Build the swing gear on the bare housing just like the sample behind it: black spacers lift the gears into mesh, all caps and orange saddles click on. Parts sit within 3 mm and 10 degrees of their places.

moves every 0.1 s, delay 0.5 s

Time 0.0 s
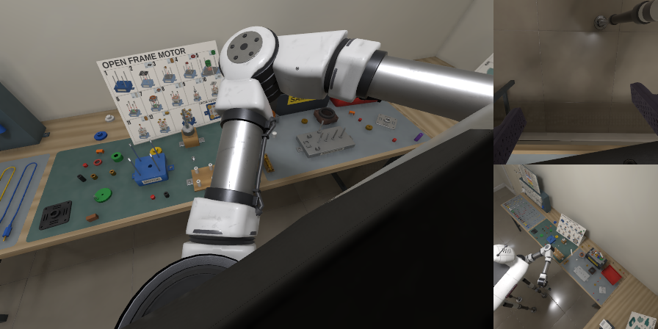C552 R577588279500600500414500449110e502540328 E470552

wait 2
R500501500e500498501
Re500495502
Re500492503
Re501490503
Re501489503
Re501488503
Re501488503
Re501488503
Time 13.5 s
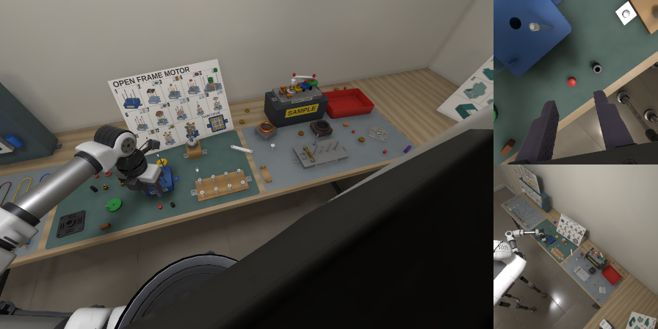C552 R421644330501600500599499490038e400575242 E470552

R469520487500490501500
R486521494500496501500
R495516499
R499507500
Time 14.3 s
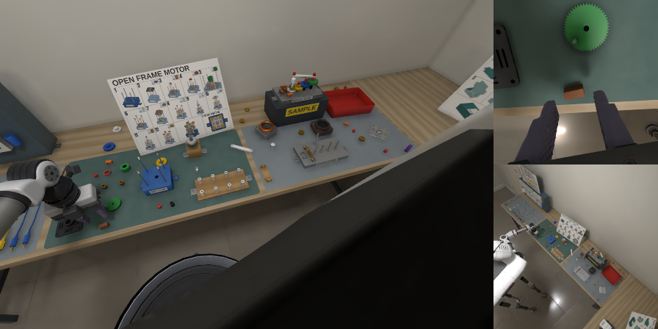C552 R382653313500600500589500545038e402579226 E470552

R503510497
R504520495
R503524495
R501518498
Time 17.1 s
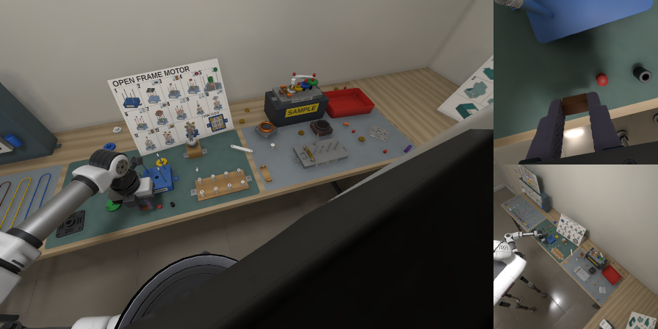C552 R418658327500600500598500519025e401582238 E470552

R563497527500522499500
R562499527500522499500
R562499527501522500500
R563499526501523500500e530506556
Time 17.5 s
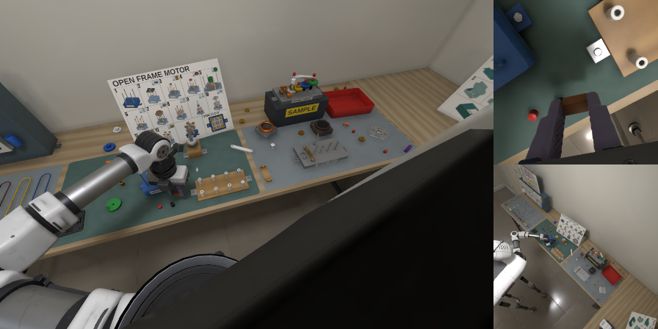C552 R443653338500600499600500492025e401582256 E470552

R563499526501523500500
R563500526500522499500
R563500527500521499500
R563500527500521499500
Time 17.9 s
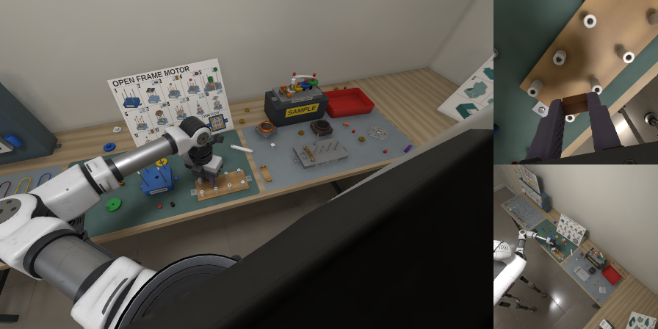C552 R468652349500600499593500462025e407582280 E470552

R563499527501520500500
R563499526501519500500
R563499526501518499500
R562501527501517499500
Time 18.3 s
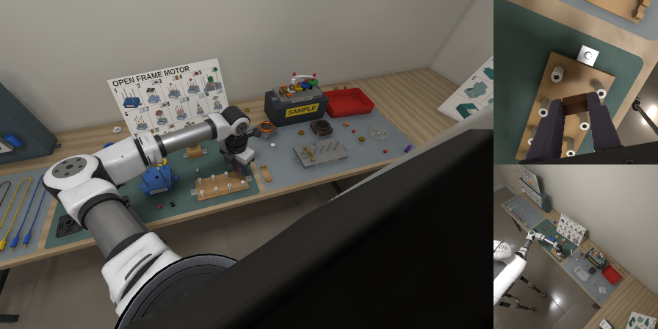C552 R493652360500600499576500435025e421583302 E470552

R562501527501516499500
R560502526500514500500
R556502524500512500500
R545502519501509500500
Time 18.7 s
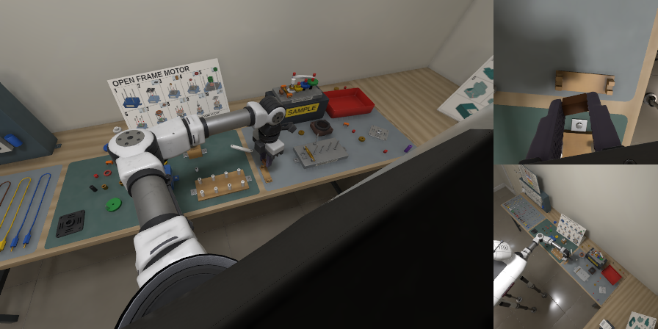C552 R519651371500600499555500417025e441583320 E470552

R533501514501506499500
R519500510501503499500
R510500506
hold
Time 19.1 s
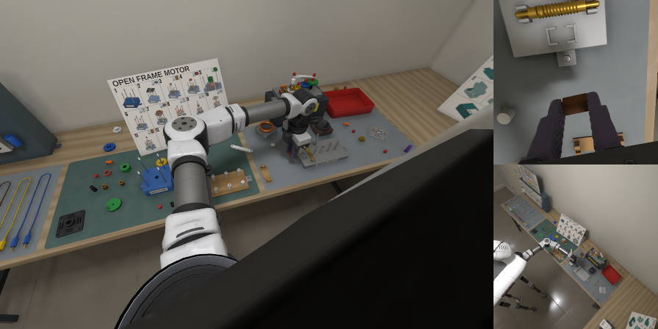C552 R543652381500600499536499407025e465583332 E470552

hold
hold
hold
R500506499499500496500
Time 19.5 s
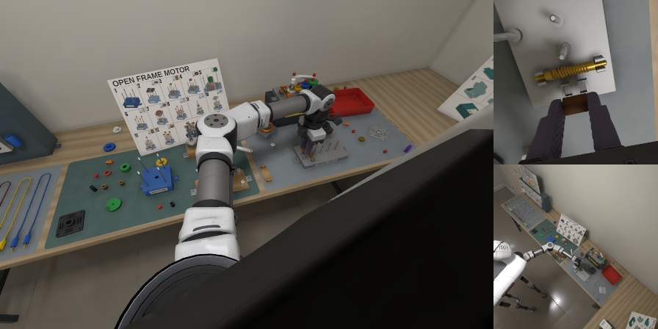C552 R556652387500600499529499404025e482584335 E470552

R500511498499500491500
R499513498499500490500
R499510499499500491500
R501507499
R500504500
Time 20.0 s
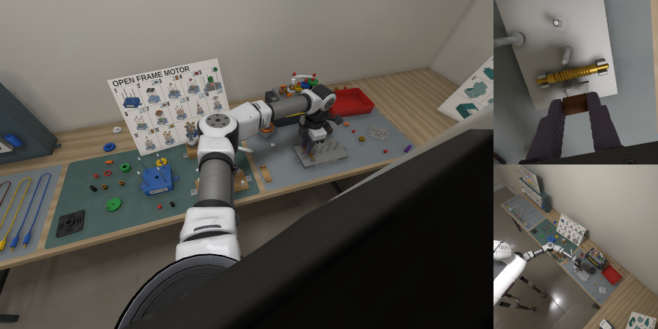C552 R556652387500600500529500404025e483584335 E470552

R501502500
R500502501
R498502501
R496501502
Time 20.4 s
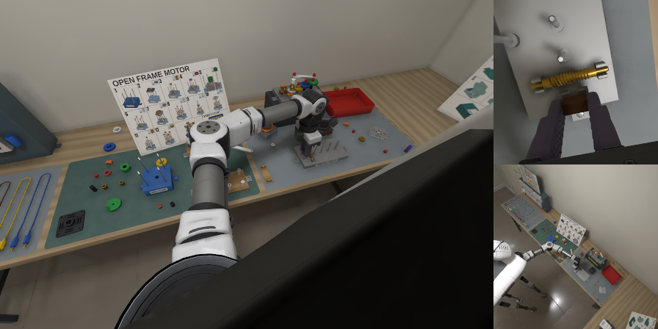C552 R556657386512599498528495404025e477588334 E470552

R497502501500500503500
R499503501501500506500
R500504500502500510500
R501504500502500511500
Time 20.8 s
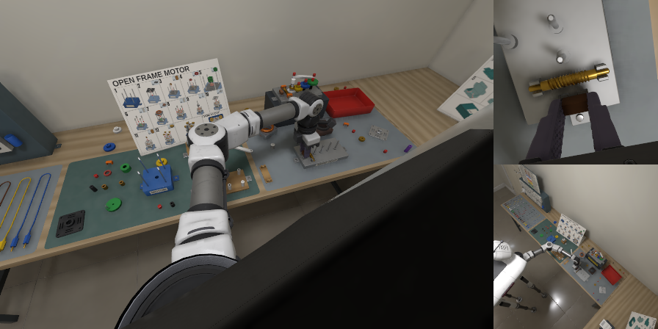C552 R556658386514599498528494404025e476590334 E470552

R501503500501500508500
hold
R500501500
hold
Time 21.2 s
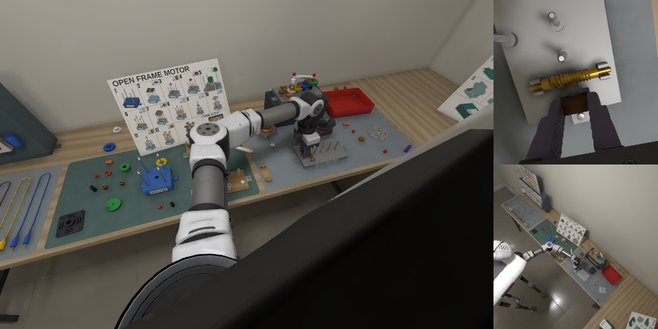C552 R556659387510599498528495404025e478589334 E470552

hold
R500501500500500500510
R500501500500500500506
hold
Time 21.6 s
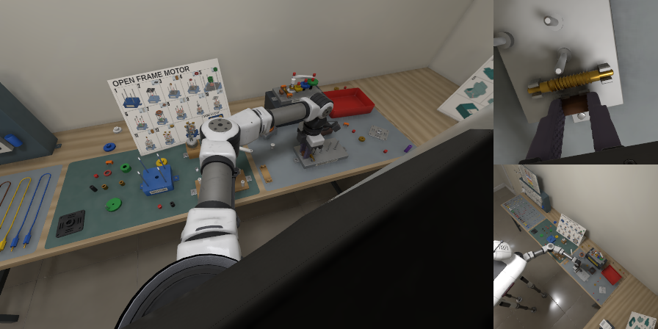C552 R556659387500600500529500404025e483587335 E470552

hold
R500500500
hold
R499493499e498501500
R496480498
R484474493
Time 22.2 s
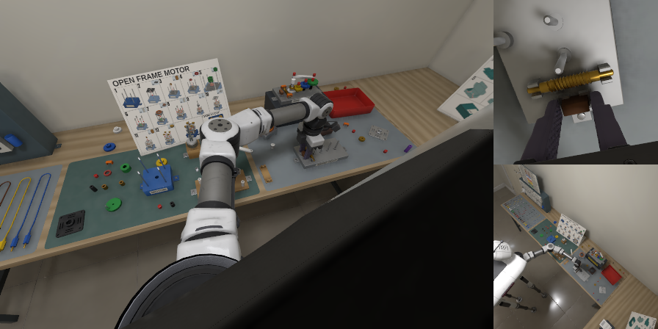C552 R556660386500600500529500404031e483587335 E470552

R465476486
R448484479
R439492475
R436497473
R435499472
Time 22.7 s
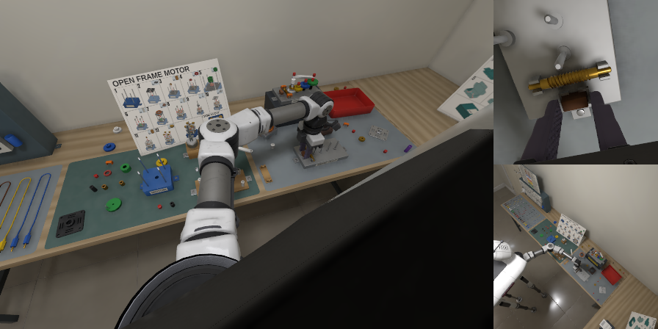C552 R555657386500600500529500404031e482587335 E470552

R434498472500500501497
R435498473
R435499473
R435500473e450500455
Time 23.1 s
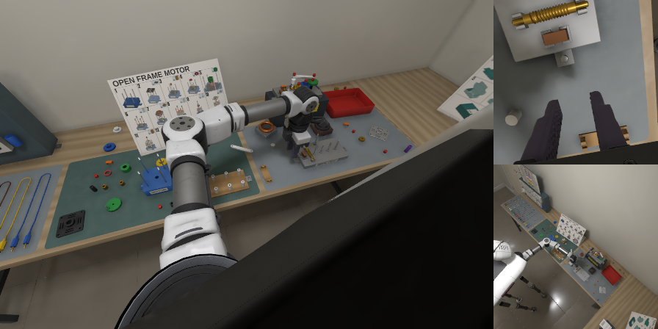C552 R538649379500600500529500404031e461583331 E470552

R434501472
R435502472
R435503473
R435502473
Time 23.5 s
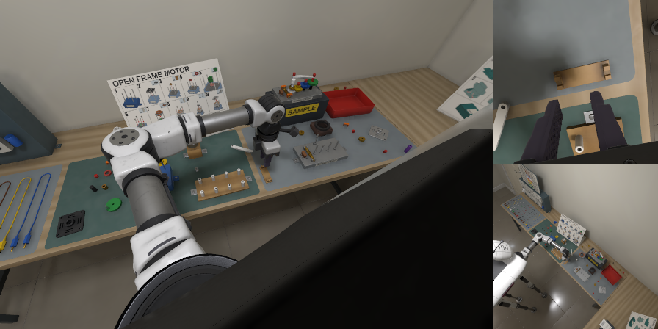C552 R512649367500600501529501404028e437581318 E470552

R435503473
R436503473
R437505473e481500442
R437508474
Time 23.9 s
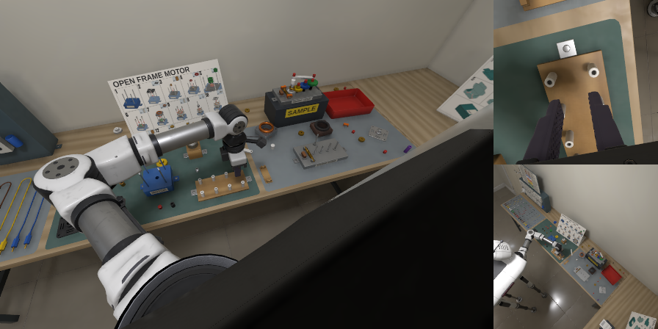C552 R486649356500600501529501404028e417581298 E470552

R444511476
R454511481
R469510487
R482507493
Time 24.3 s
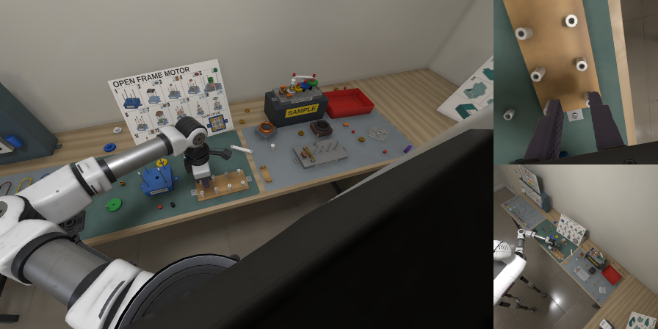C552 R460650345500600500529500404028e405578274 E470552

R492504497
hold
hold
hold
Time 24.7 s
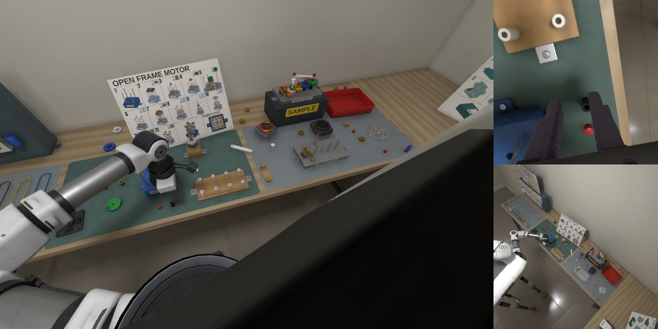C552 R438653335500600500529500404028e401578254 E470552

R502511498
R503521496
R503524496
R501518498
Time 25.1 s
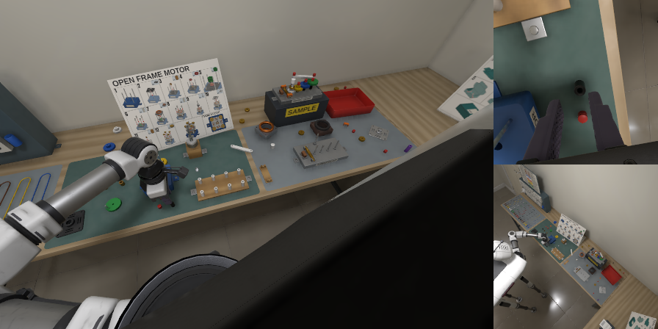C552 R433655333500600500529500404028e400579250 E470552

R500510499
R500504500
hold
R500500500500500500472
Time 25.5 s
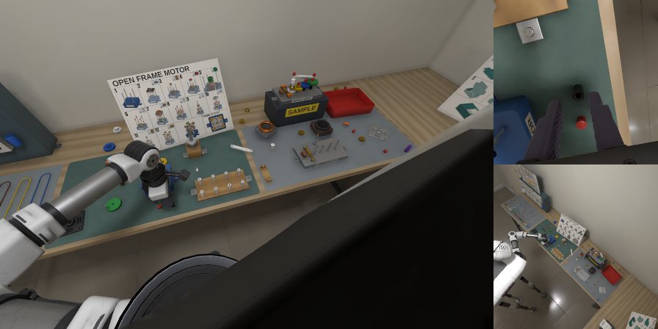C552 R433661332500600500529500404028e401582250 E470552

hold
hold
hold
hold
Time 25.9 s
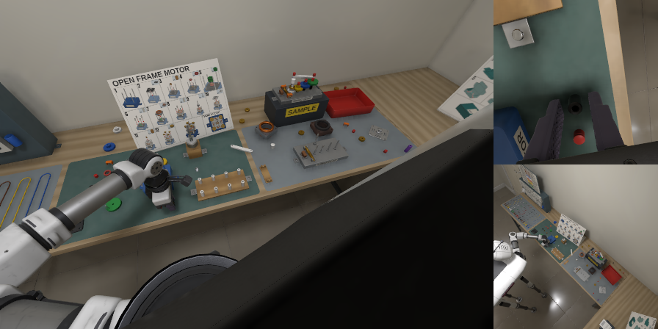C552 R433664332500600500529500404028e401583251 E470552

hold
hold
hold
R511493505
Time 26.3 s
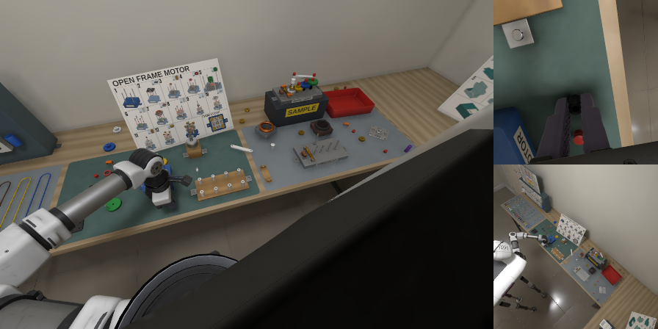C552 R434664332500600500529500404012e401583251 E470552

R523486509
R536477515e503497527
R545473518e505495535
R554474522e508494545
R559480524e513496553
R562487525
R563492526
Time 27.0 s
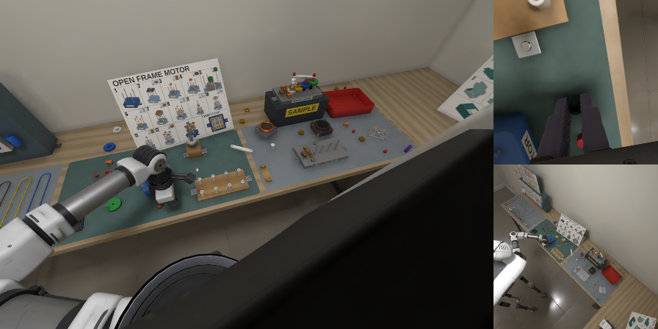C552 R438662333500600500529500404012e401582254 E470552

R564494526
R564494526
R564494526
R564494526e541504551
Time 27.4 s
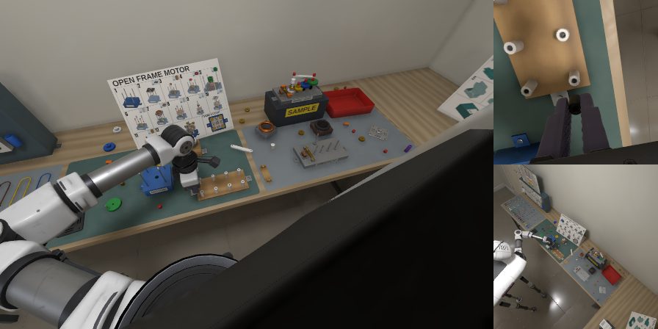C552 R458652342500600500529500404012e404580271 E470552

R564493526e545503548
R564494525e548502544
R564493526e552500541
R564494526
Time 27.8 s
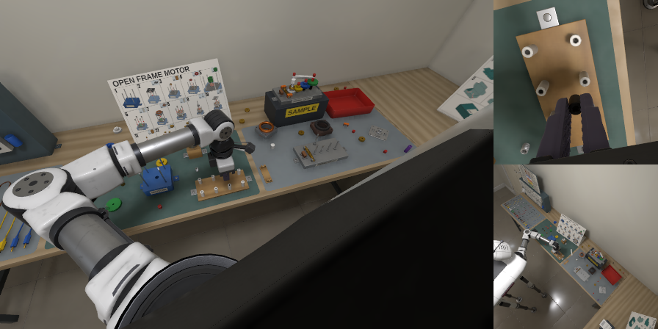C552 R483649353499600500529500404012e415580295 E470552

R564494526
R564493526
R564494526
R563495526500500499500
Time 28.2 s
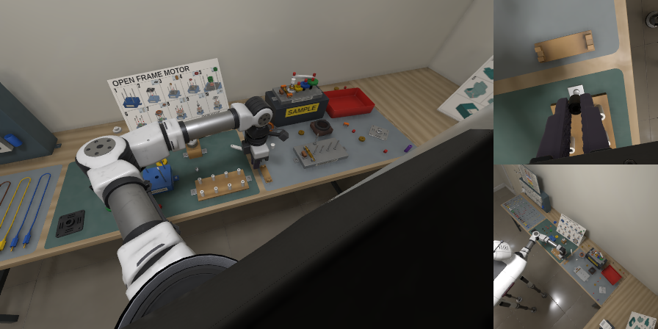C552 R509646363499600500529500404012e433581315 E470552

R563496527
R563496527
R562497526
R558498525
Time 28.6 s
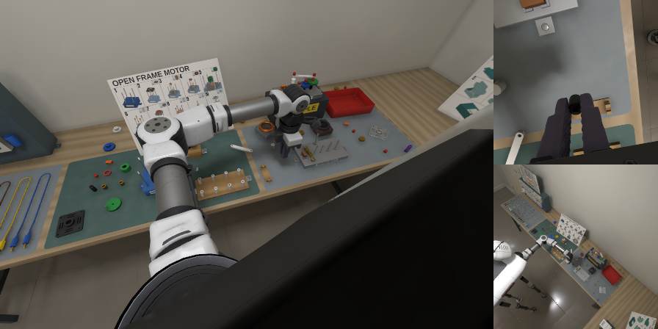C552 R535644374499600500529500404012e457580329 E470552

R547499520
R534499515
R519500510
R509500507
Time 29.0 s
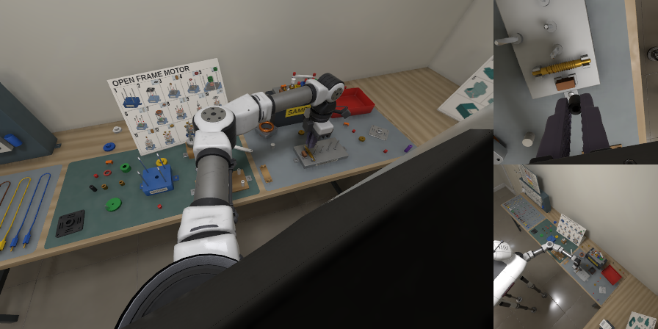C552 R560642385500600499529499404012e485579336 E470552

hold
R500500502
R500500500
hold
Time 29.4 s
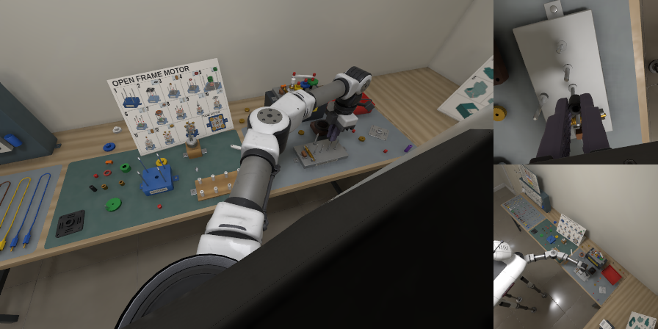C552 R580641392500600499529499404012e513579333 E470552

hold
hold
R499508502
R499516503
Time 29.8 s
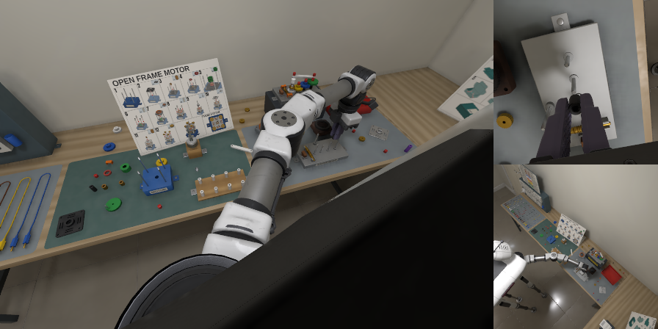C552 R583641394500600500529500404012e518579332 E470552

R499517502
R500512501
R500512500
R500517500
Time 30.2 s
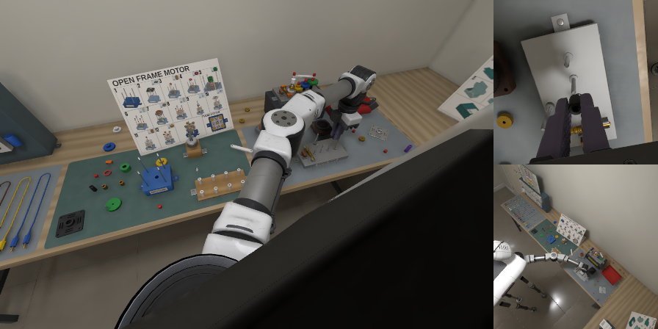C552 R583641394500600500529500404012e518579332 E470552

R500522501
R500523501
R499520501
R499515501
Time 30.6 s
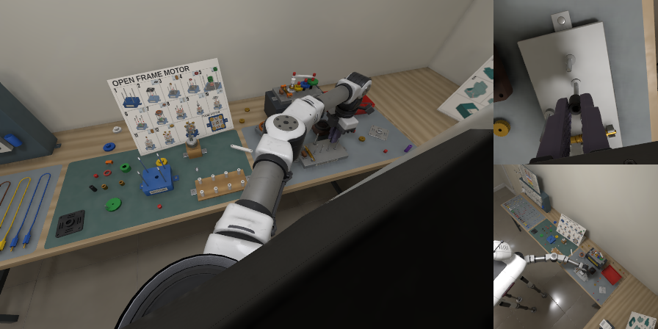C552 R582647395500600500529500404012e519581331 E470552

R500508501
hold
hold
R499501501500500500510
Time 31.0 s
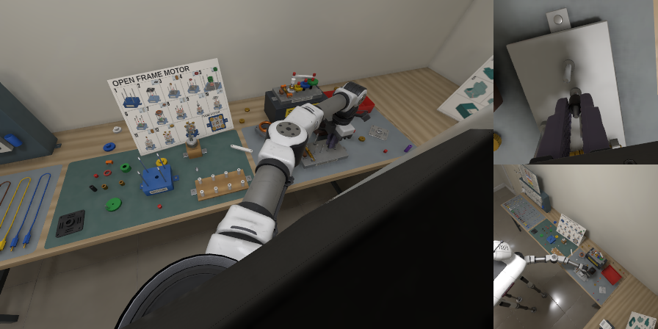C552 R582655395500600500529500404012e520585330 E470552

R499501501500500500507
hold
hold
R501498499
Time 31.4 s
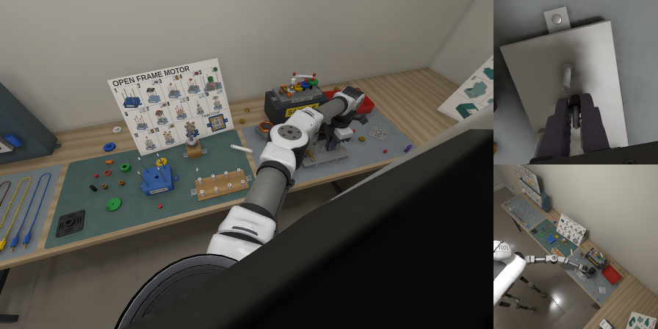C552 R583658395500600500529500404012e521587330 E470552

R501489499
R500477500
R497463501
R493455502500497500503
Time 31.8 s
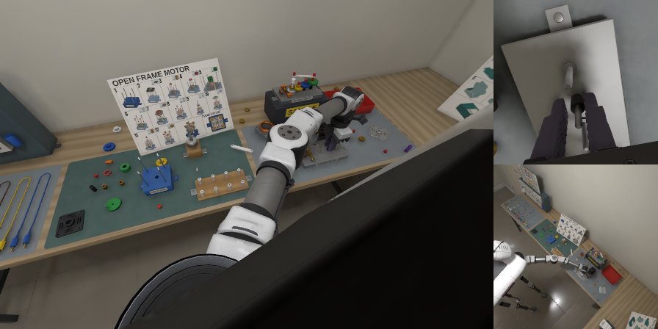C552 R582658395500600500529500404019e521587330 E470552

R478456508500489500500
R463463513500480500510
R452472517499473500500
R451478517499469500500
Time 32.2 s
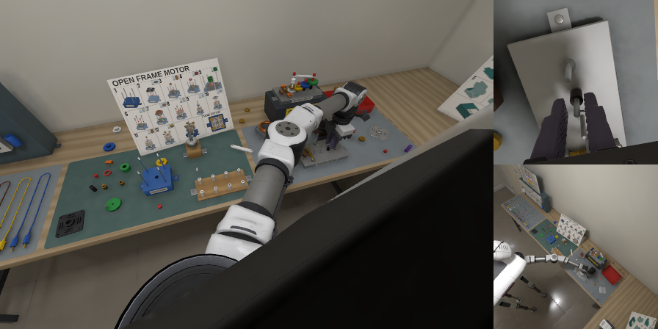C552 R582652395500600500529500404019e520585330 E470552

R453481516499470500500
R457482515500473500500
R467486512500481500500
R476491508500488501500
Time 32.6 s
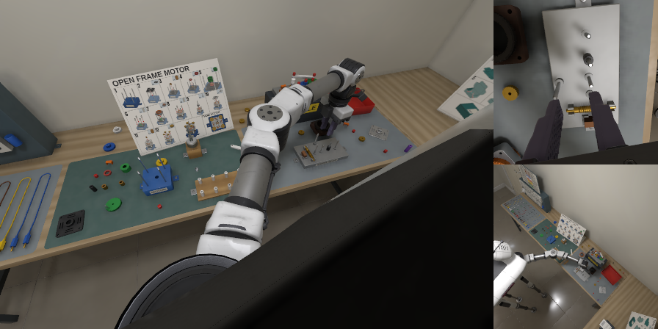C552 R572636399500600501546501411029e510577334 E470552

R487495505500494501500
R492497503500497500500
hold
hold
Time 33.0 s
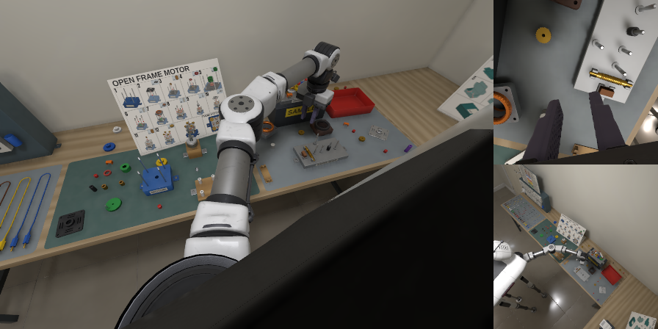C552 R554628405500600500577500436029e496572336 E470552

hold
hold
B502498499
B505493497
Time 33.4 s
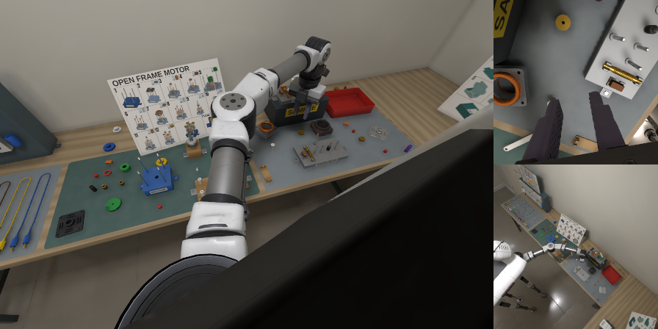C552 R548626407500600500582500443029e492571336 E470552

B509487495
B513482492
B517478490
B520473488
B523469487
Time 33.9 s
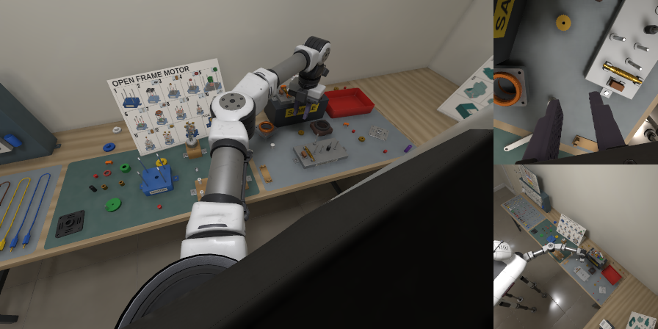C552 R548626407500600500582500443029e492571336 E470552

B526464485
B529461483
B531458482
B532457481
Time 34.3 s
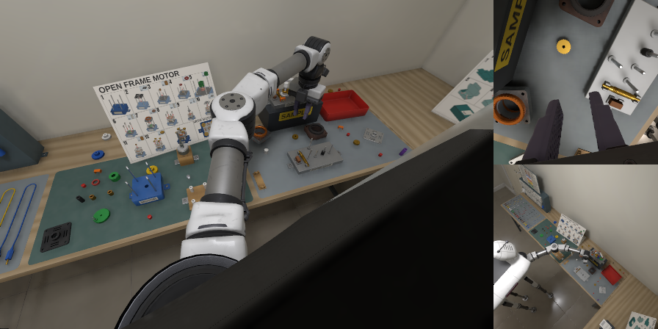C552 R548626407500600500582500443029e491571334 E470552

B533455481
B534453480
B534452480
B534453479
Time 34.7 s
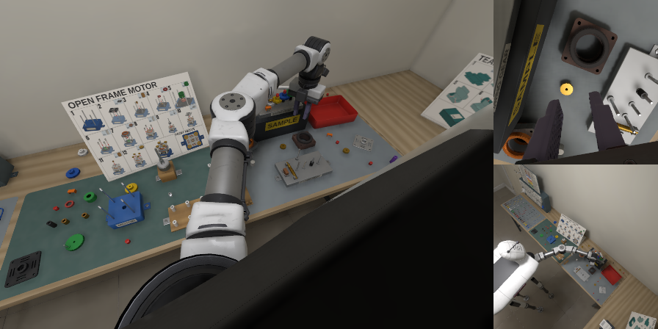C552 R548626407500600500582500443029e490571333 E470552

B534454480
B533455481
B532457482
B530459482
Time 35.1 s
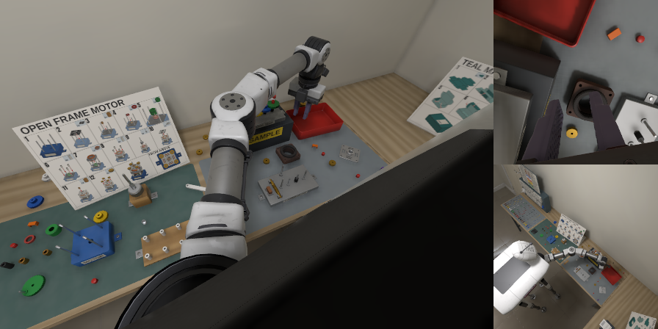C552 R548626407500600500582500443029e490571333 E470552

B527462483
B524466485
B522470487
B519475489
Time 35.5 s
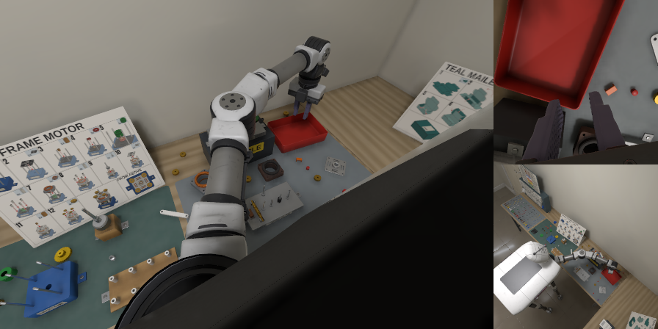C552 R548626406500600500582500443029e490571333 E470552

B516479491
B512484493
B508489496
hold
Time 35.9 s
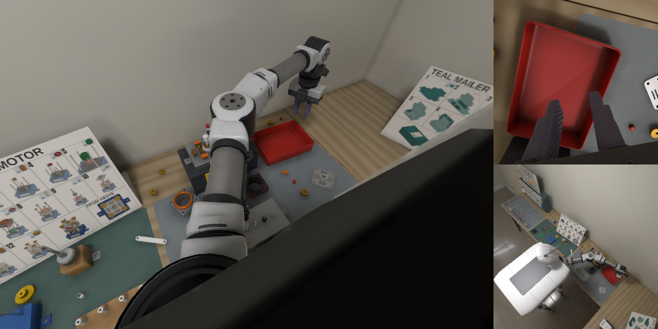C552 R548626406500600500582500443029e490571334 E470552

hold
hold
hold
hold
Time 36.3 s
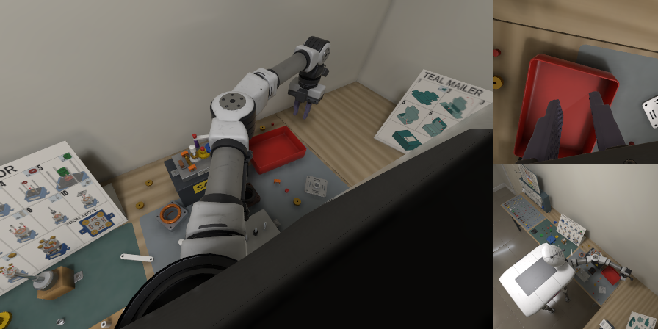C552 R548626406500600500582500443029e491571335 E470552

hold
hold
R487503502500506501500
R473508505499513501500
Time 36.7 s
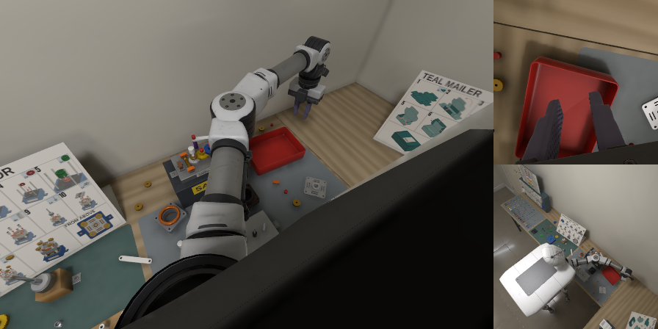C552 R548626407500600500582500443029e492571336 E470552

R457513507498522502500
R451516508497529503500
R448518509497534504500
R450520509498537505497
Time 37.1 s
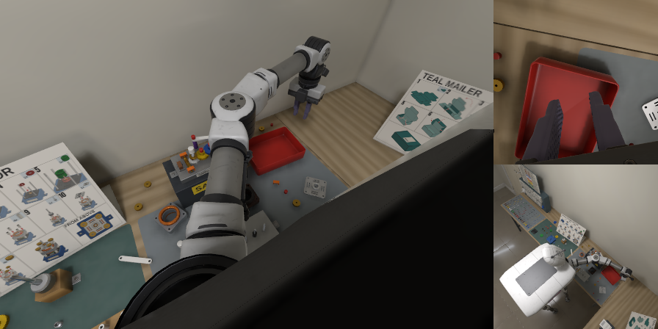C552 R548626407500600500582500442029e492571336 E470552

R451521509498538505500
R452522509499539506500
R451524510500538506500
R450527510501538506500
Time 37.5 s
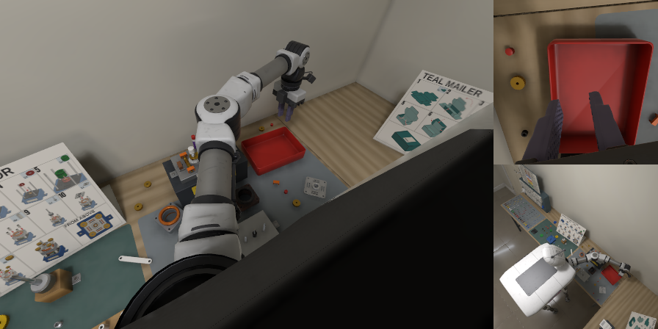C552 R531632409496600498559500419029e484573336 E470552

R449530510501536505500
R450531510501533505500
R458526509501525503500
R470520507501516502500
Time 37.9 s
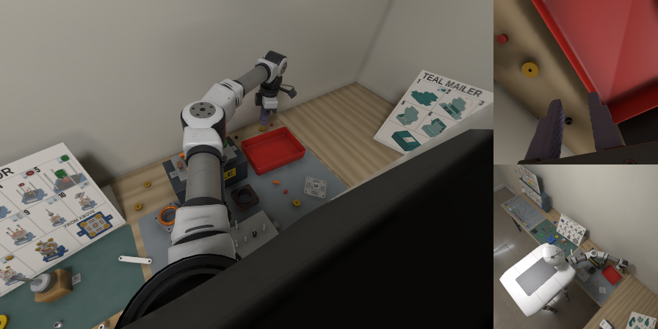C552 R511640413488599499509500400026e476576335 E470552

R482512504501509501500
R491507502
hold
hold
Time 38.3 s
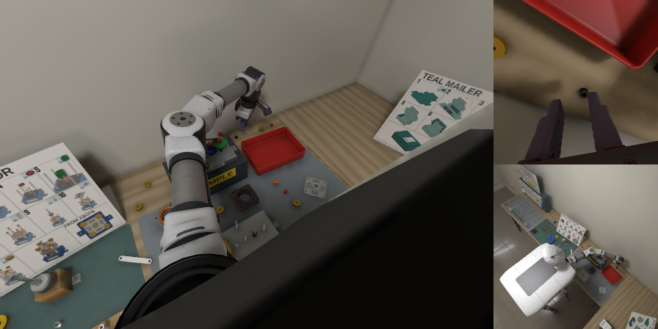C552 R491652416482598507462500408026e465580332 E470552

R500500500
hold
hold
R501510498
